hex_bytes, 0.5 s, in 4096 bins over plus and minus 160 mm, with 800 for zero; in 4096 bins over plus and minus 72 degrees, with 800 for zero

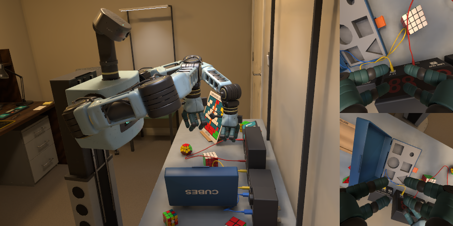R 60 411 982, 0 100 -1, -24 1 97, 23, tips 19 -20 109, 19 19 109, -19 20 109, -19 -20 109. L 222 530 1116, -1 100 1, 42 0 91, 23, tips 19 19 109, 19 -20 109, -19 -19 109, -19 20 109. Base. Camera 701, -2 32 95, 100 8 0

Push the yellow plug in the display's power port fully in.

800800800800800800CC2800800800800800800800800800800800800722712BBF8027FB6F4CB8800800800800800800800800800800800800800800800
